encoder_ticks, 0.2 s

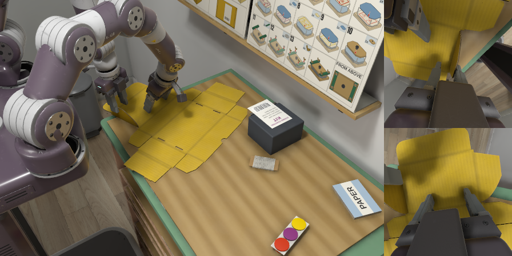R joints -26 47 34 67 44 38 -122, 430 101 29, -15 40 -90, 93 37 0, 76. L joints -18 12 46 117 -46 3 -3, 308 118 63, 6 2 -100, -92 -39 -7, 34. Torso joints 759. Base. Camera 43 -857 814, 35 66 -67, 85 -52 -6
1748,2585,2430,2813,2549,2482,659,76,1842,2183,2575,3374,1529,2085,2009,34,759,0,0,2048

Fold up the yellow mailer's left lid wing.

1746,2589,2436,2812,2557,2475,650,76,1884,2283,2487,3363,1530,2084,1965,28,759,0,0,2048
